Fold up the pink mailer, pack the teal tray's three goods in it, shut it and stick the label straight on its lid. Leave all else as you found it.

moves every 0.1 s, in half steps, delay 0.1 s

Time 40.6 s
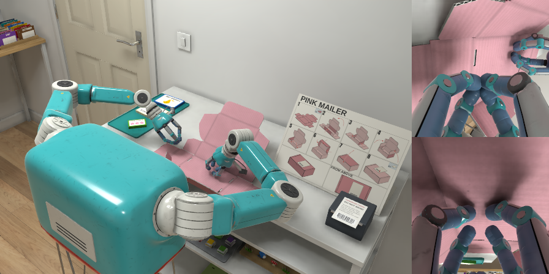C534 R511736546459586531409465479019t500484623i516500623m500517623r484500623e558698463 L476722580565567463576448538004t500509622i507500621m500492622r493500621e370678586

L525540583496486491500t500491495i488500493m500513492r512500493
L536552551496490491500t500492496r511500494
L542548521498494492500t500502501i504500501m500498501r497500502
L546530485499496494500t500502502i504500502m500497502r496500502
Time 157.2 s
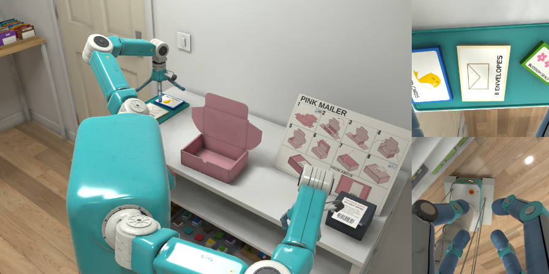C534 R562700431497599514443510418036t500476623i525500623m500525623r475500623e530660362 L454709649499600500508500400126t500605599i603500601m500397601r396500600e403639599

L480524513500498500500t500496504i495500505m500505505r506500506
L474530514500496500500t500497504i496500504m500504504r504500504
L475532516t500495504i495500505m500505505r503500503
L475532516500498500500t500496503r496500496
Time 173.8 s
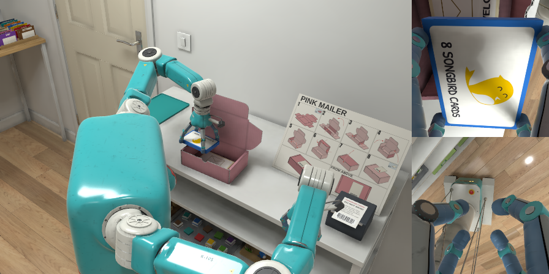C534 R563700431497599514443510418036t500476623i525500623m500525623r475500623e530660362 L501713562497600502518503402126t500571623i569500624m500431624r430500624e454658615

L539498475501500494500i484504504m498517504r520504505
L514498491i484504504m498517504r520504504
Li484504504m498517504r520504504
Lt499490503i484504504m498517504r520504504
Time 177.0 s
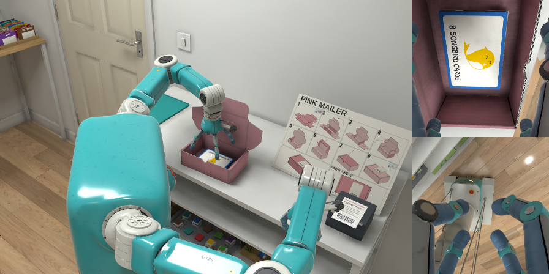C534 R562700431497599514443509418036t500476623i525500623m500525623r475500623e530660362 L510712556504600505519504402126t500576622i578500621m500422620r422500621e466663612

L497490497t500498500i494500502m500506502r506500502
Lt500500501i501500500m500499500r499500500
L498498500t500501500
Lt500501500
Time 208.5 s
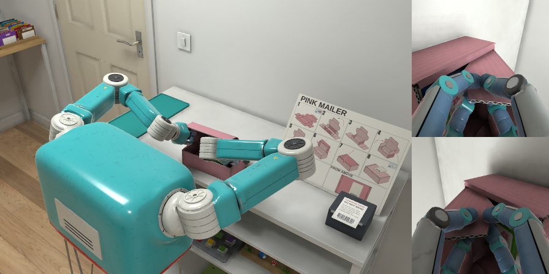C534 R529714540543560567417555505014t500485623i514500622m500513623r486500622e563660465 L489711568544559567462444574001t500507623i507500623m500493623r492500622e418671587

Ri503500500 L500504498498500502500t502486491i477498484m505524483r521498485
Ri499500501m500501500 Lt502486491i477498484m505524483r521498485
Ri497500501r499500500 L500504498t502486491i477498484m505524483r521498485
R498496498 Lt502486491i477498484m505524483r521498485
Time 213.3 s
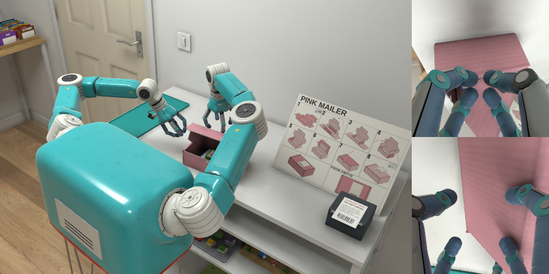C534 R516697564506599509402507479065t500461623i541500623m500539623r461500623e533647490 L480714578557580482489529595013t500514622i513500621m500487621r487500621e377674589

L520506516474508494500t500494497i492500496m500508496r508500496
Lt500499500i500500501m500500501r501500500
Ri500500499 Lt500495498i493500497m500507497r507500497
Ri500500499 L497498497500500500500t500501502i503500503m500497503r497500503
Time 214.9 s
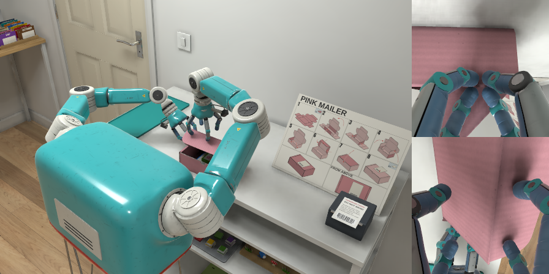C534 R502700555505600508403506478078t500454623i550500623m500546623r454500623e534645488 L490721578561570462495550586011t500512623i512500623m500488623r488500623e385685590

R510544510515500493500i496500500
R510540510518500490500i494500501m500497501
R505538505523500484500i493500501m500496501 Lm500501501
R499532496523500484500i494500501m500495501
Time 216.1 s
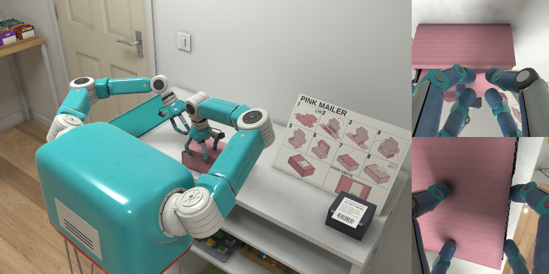C534 R500719552505600508403507478078t500453623i544500623m500544623r450500623e537653489 L488711581551580469489542590020t500517623i516500623m500484623r484500623e388675591

R506478492482496510500t500506499i494500499m500493499r512500499 L503470503507500513500
R514446480494492499500t500502500i499500500m500498500r505500500
R543446453504482489500t500498500i503500500m500503500r499500500
R569468423507470484500i505500501m500505501r496500501 L497496497
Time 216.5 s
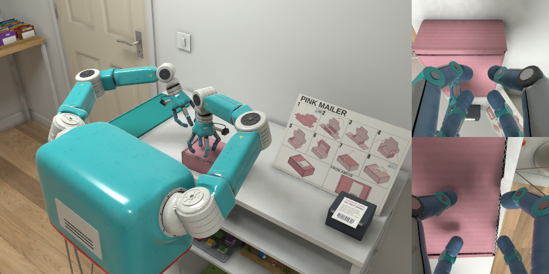C534 R502715550498600494403496475061t500461623i536500622m500536622r464500622e537654489 L488705582542587473485536592026t500520623i520500623m500480623r480500623e394669591

R584484409508464482500t500498501i505500501m500505501r495500501
R586486409508462480500t500500501i502500501m500502501r498500501
R583486407508462480500t500501500
R583486405508462480500t500503500i498500500m500498500r502500500
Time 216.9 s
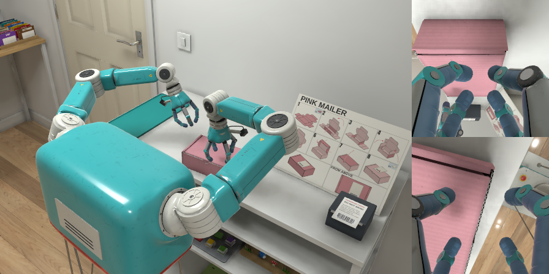C534 R519710532512599502413511451068t500459623i540500623m500541623r460500623e554646472 L488704582542587473485536592026t500520623i520500623m500480623r480500623e394669591

R583486407510462479500t500505499i493500499m500493499r507500499
R583486407510464481500t500503500i497500500m500496500r504500500
R583486407508464480500t500504499i494500499m500494499r506500499
R583486407508464480500t500509498i488500497m500488497r512500497e527496356
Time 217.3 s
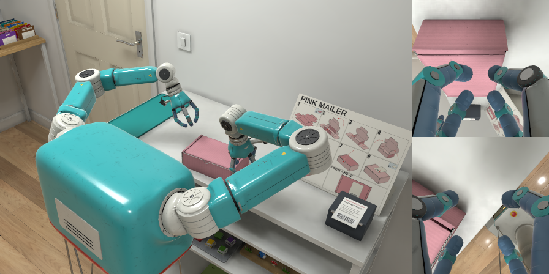C534 R538707512524596515433528431059t500463623i536500623m500536623r464500623e568643446 L488704582542587473485536592026t500520623i520500623m500480623r480500623e394669591

R583486407508464480500t500502500i497500500m500497500r503500500e513498341
R583486407508464480500t500506499i492500498m500492498r508500498
R586490409508464480500t500499501i500500501m500500501r500500501
R588492410510464479500t500501501i501500501m500501501r498500501
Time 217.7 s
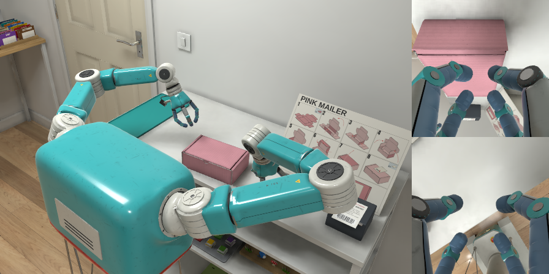C534 R557705492532590529460541418047t500468622i529500622m500529622r471500622e571643412 L488704582542587473485536592026t500520623i520500623m500480623r480500623e394669591

R588502416507466478500t500501501i499500501m500498501r501500501
R589516422505468476500i500500501m500500501r500500501
R589530432505470476500t500503499i496500499m500496499r504500499 L500498500
R587538441502474475500t500507498i490500497m500490497r510500497
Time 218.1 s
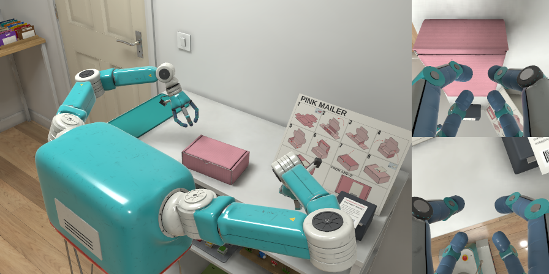C534 R577706474536583544490550414044t500470623i528500623m500528623r472500623e559647380 L488704582542587473485536592026t500520623i520500623m500480623r480500623e394669591

R585544448502476475500t500501500i499500500m500498500r502500500
R580548455502478475500t500504500i495500499m500494499r506500499
R569544462501482479500t500499501i502500501m500502501r498500501
R555534469500486484500i503500502m500504502r496500502
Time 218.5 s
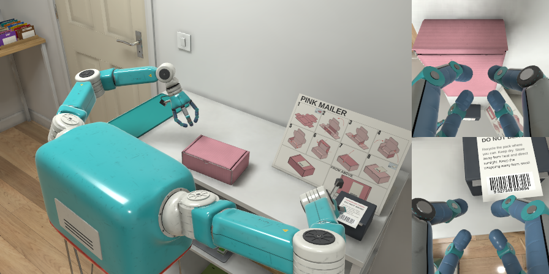C534 R596716463541574553516551416035t500474622i523500621m500522622r477500622e553648371 L488704582542587473485536592026t500520623i520500623m500480623r480500623e394669591

R529518483500492490500m500505502r495500502
R509504494m500503501r497500501
R500498498i501500500
hold
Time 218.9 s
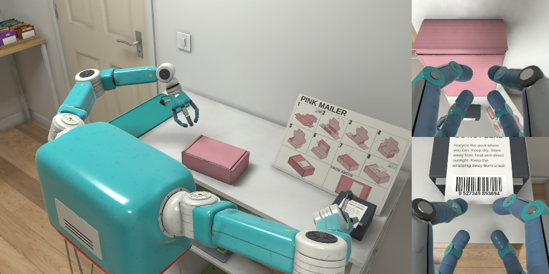C534 R604721459543571556526550417038t500474623i526500623m500526623r474500623e553648371 L488704582542587473485536592026t500520623i520500623m500480623r480500623e394669591

hold
hold
R500496500 L500498500
R500496502 L500500500
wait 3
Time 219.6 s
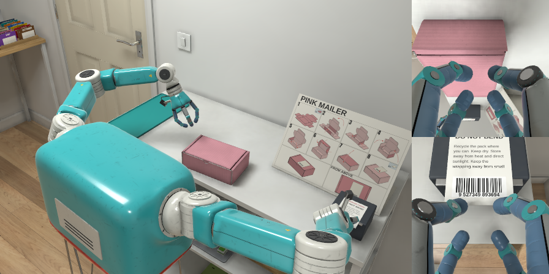C534 R604721459543571556525550417039t500474623i526500623m500526623r473500623e553648372 L488705582542587473485536592026t500520623i520500623m500480623r480500623e394669591

R509498512t500501500i498500499m500497499r503500499
R518498527t500505499i491500497m500490497r509500497
R521498530t500501500i499500500m500498499r502500499
R518498527t500505499i493500498m500493498r507500498
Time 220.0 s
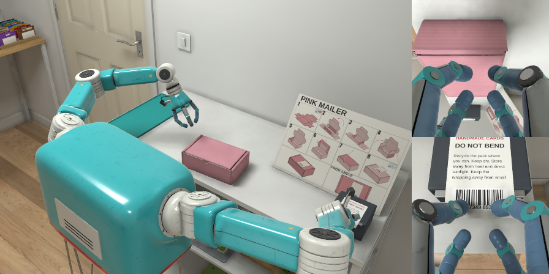C534 R606721463543571556526550417031t500476622i522500622m500521622r478500622e556649374 L489705582542587473485536592026t500520623i520500623m500480623r480500623e394669591

R509498514t500501501i500500502m500500502r500500502
R503496503t500503501i498500502m500498502r502500502
Rt500503501i498500501m500498501r502500501
Rt500504500i495500500m500495500r505500500
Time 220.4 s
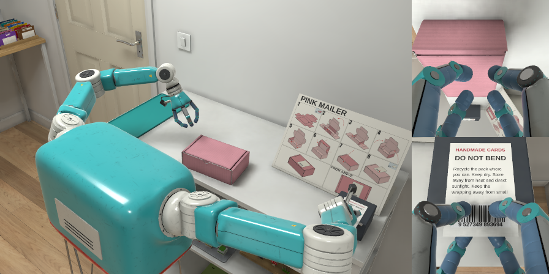C534 R608721466543571556526550417027t500479623i521500623m500520623r480500623e559650377 L488705582542587473485536592026t500520623i520500623m500480623r480500623e394669591

Rt500505500i495500500m500494500r505500500
Rt500505500i495500500m500495500r505500500
Rt500505500i495500500m500494500r505500500
Rt500505500i495500500m500494500r505500500
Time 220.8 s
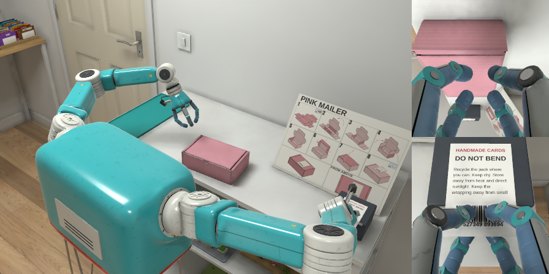C534 R608721466543571556526550417015t500485623i515500623m500514623r485500623e559650377 L488705582542587473485536592026t500520623i520500623m500480623r480500623e394669591

Rt500505500i495500500m500494500r505500500
Rt500505500i500500499m500499499r506500500
Rt500505500i500500499r501500500
Rt500504497i491500496m500490495r508500496
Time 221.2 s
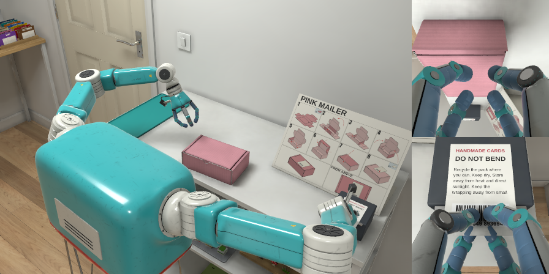C534 R608721466543571556526550417008t500490624i513500623m500512624r489500624e558650377 L488705582542587473485536592026t500520623i520500623m500480623r480500623e394669591

R500502498500500500500t500510493i483500491m500480489r517500489
Rt500515489i476500485m500473483r524500483
Ri476500485m500475483r523500484
Rt500514491
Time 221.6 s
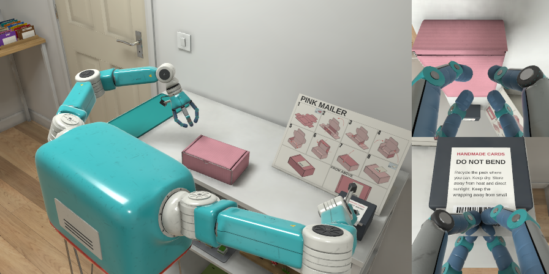C534 R608720466544570557526550418002t500492622i510500622m500507622r492500622e558650377 L488705582542587473485536592026t500520623i520500623m500480623r480500623e394669591

hold
R497506497
R497494495
R494478491
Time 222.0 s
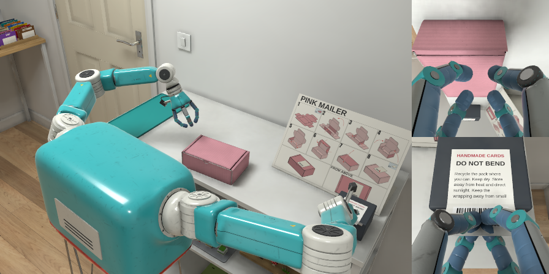C534 R609719466544570557526550418001t500493621i510500622m500507622r493500622e558650377 L488705582542587473485536592026t500520623i520500623m500480623r480500623e394669591

R486460483
R480444474
R482434475t500507496i487500492m500485490r514500491e465494465 L498496498
R481432482e468502468
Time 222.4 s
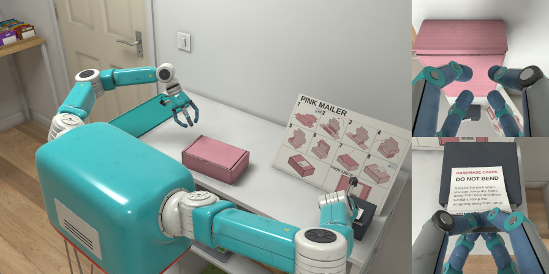C534 R606710462543571556526550417000t500494621i507500621m500506622r494500621e554648372 L488705582542587473485536592026t500520623i520500623m500480623r480500623e394669591

R465432500m500484490e476502477
R445438519502498500500e485496489
R425454542e503498503
R413472561502498500500e521496520
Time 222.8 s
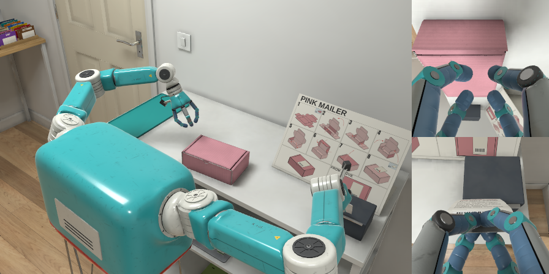C534 R596697464543570557526550418000t500494621i507500621m500506622r493500622e548648367 L488705582542587473485536592026t500520623i520500623m500480623r480500623e394669591

R412482571502494502500
R414492575499492506500
R419496576494492512500
R419500578491492512500
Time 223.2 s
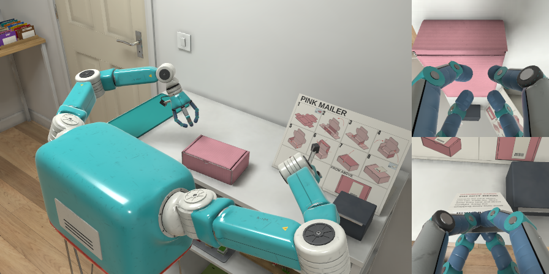C534 R577694480539571558529551419000t500494621i507500621m500506622r493500622e555647375 L488705582542587473485536592026t500520623i520500623m500480623r480500623e394669591

R422500579490496509500
R421500577493500504500e548482622
R421500577496502499500
R419502578501502494500
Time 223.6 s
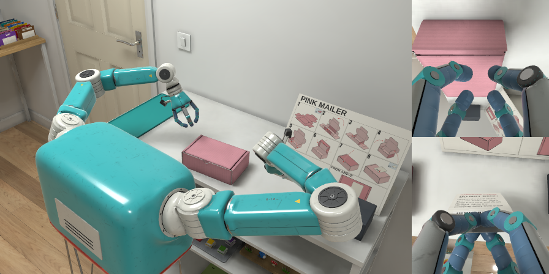C534 R560695497534577554528547416000t500494621i507500621m500506622r493500622e568644398 L488705582542587474485535592026t500520623i520500623m500480623r480500623e394669591

R421504575508502488500
R420502574513502487500e499494640
R418502574518498488500
R419502576520494489500
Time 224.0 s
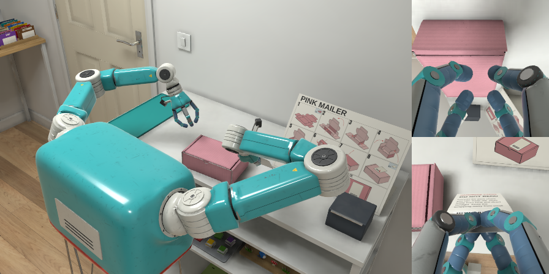C534 R543696514541570558531550419000t500494621i507500621m500506622r493500622e571642430 L488705582542587473485535592026t500520623i520500623m500480623r480500623e394669591

R421502575515494494500
R421502575507496496500e454504615
R421500575e443502609
R422502573502498498500e440504598
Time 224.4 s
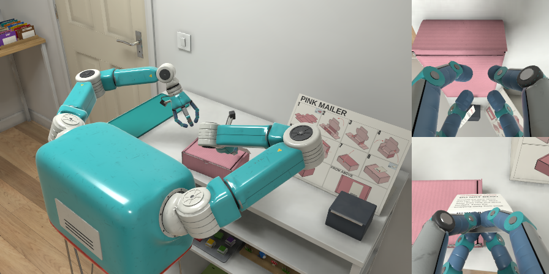C534 R525696532542563566536555425000t500494621i507500621m500506622r493500622e564644457 L489705582542587473485535592026t500520623i520500623m500480623r480500623e394669591

R434502562e447506576
R449500546502498500500e457506553
R471498525
R489496507502498500500
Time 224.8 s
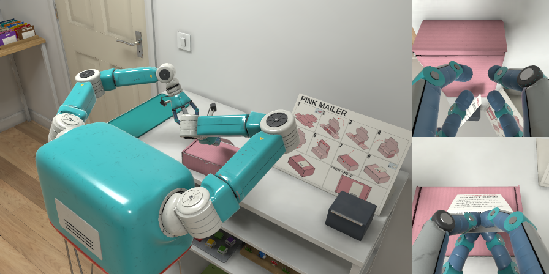C534 R512697545542562566537555425000t500494621i507500621m500506622r493500622e552645475 L488705582542587473485536592026t500520623i520500623m500480623r480500623e394669591

hold
R500498498t500507496i486501491m499484490r514501491
hold
hold
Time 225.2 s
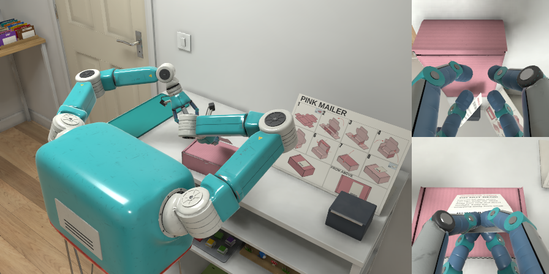C534 R512697545541562567538556426000t500494621i507500621m500506622r493500622e551645476 L488705582542587473485536592026t500520623i520500623m500480623r480500623e394669591

hold
R499498496
hold
Ri486501491m499484490r514501492
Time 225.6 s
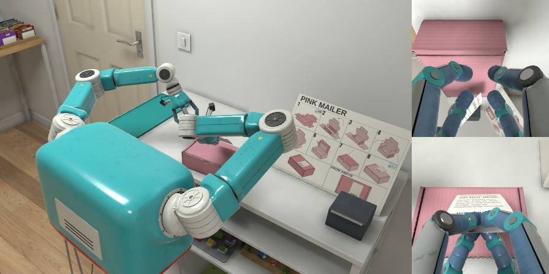C534 R512697545541562567538556426000t500494621i507500621m500506622r493500622e551645475 L488705582542587473485536592026t500520623i520500623m500480623r480500623e394669591

Ri486501491m499484490r514501492
Ri486501491m499484490r514501491
R505508505507502494500
R514528517518504488500
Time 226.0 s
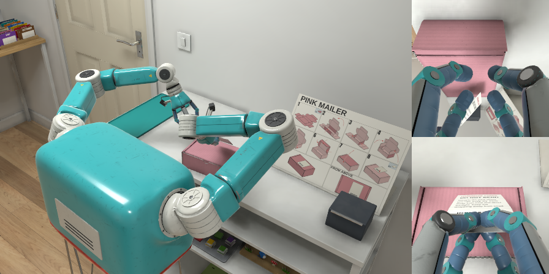C534 R512697545542561568538556426000t500494621i507500621m500506622r493500622e551646475 L488705582542587473485536592026t500520623i520500623m500480623r480500623e394669591

R513542522519504485500i486501491m499484490r514501491
R507540513510502491500i486501491m499484490r514501491
R500536502503500497500i486501491m499484490r514501491 L514500489503500505500t500502500i502500500m500498500r498500500
R496534491i486501491m499484490r514501491 L542504470512500516500
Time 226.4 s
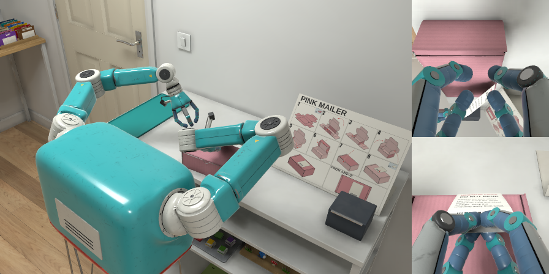C534 R515706549547551572540560431000t500494621i507500621m500506622r493500622e550652479 L489705582542587474485535592026t500520623i520500623m500480623r480500623e394669591

R492536483i486501491m499484490r514501491 L565508454516502525500t500503500i503500500m500497500r497500500
R490534482i486501491m499484490r514501491 L577508450517500529500
R488530482i486501491m499484490r514501491 L578508447519500530500t500503500i503500500m500497500r497500500
R490526482i486501491m499484490r514501491e495516507 L576510448521500530500
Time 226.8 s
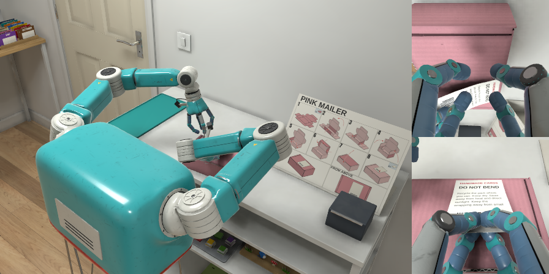C534 R513714546547550572541560431000t500494621i507500621m500506622r493500622e549658481 L503707573524596484480521596032t500523623i523500623m500477623r477500623e414665588

R493516487i486501491m499484490r514502491e495508505 L576514448519500529500t500503500i503500500m500497500r497500500
R497506495i486501491m499484490r514502491 L573518451518500527500
Ri486501491m499484490r514502491 L553528463515500521500m500498500
Ri486501491m499484490r514502491 L526540480
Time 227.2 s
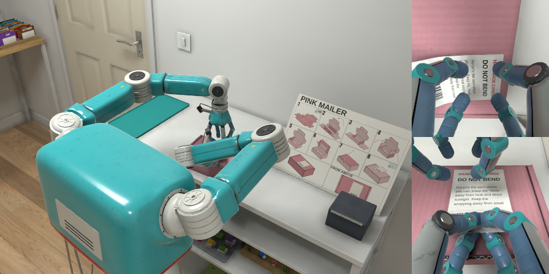C534 R512718544547550572541560431000t500494621i507500621m500506622r493500622e548660482 L519712562502600498477503597038t500526623i526500623m500475623r474500623e443662573

Ri486501491m499484490r514502491 L505546495502500502500
Ri486501490m499484489r514502491 L498540500
Rt500503498i493501496m499491495r507501496 L500528498
Rt500501500i499500500m500499500r501500500 Li501500501m500498501
